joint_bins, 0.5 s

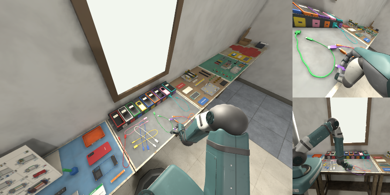R joints -43 50 128 -39 28, 383 340 3, -11 29 -95, 94 35 0, 1, tips 19 35 106, 19 56 108, 6 45 63. Torso joints 698. Base. Head 52 50. Camera -12 234 825, 40 51 -77, 79 -62 0

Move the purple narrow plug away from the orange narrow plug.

104 124 115 154 84 0 128 120 135 127 135 134 128 128 127 128 128 128 128 128 128
